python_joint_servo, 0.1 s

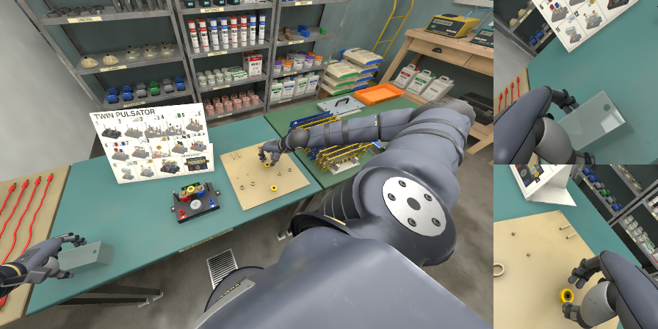R joints 100 91 -134 114 -135 27 -136, 426 -426 40, 0 0 -100, 99 10 0, 28, tips 15 25 124, 24 69 126, 7 68 125, -10 40 66, -21 39 59. L joints 35 67 -54 109 56 -46 20, 508 299 53, 0 0 -100, -92 38 0, 71, tips 15 -4 125, 24 -90 125, 6 -89 125, -10 -40 66, -21 -39 60. Torso joints 718. Base. Head -39 51. Camera 109 -48 616, 49 -39 -78, -63 -78 0
right.servo_j([1.742, 1.592, -2.339, 1.993, -2.359, 0.474, -2.375])
right.gripper.move(0.028)
right.move_thumb(0.015, 0.025, 0.124)
right.move_index(0.024, 0.069, 0.126)
right.move_middle(0.007, 0.068, 0.125)
right.move_ring(-0.010, 0.040, 0.066)
right.move_little(-0.021, 0.039, 0.059)
left.servo_j([0.617, 1.169, -0.934, 1.899, 0.971, -0.809, 0.343])
left.gripper.move(0.071)
left.move_thumb(0.015, -0.004, 0.125)
left.move_index(0.024, -0.090, 0.125)
left.move_middle(0.006, -0.089, 0.125)
left.move_ring(-0.010, -0.040, 0.066)
left.move_little(-0.021, -0.039, 0.060)
torso.move(0.718)
base.move(0.000, 0.000, 0.000)
head.move(-0.678, 0.890)

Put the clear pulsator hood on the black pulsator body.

right.gripper.move(0.029)
right.move_index(0.024, 0.068, 0.126)
right.move_middle(0.007, 0.069, 0.125)
right.move_ring(-0.010, 0.041, 0.066)
right.move_little(-0.021, 0.039, 0.060)
left.servo_j([0.617, 1.169, -0.934, 1.900, 0.969, -0.809, 0.344])
left.gripper.move(0.062)
left.move_thumb(0.015, -0.009, 0.125)
left.move_index(0.024, -0.085, 0.125)
left.move_middle(0.006, -0.084, 0.125)
left.move_little(-0.021, -0.039, 0.059)
head.move(-0.675, 0.889)
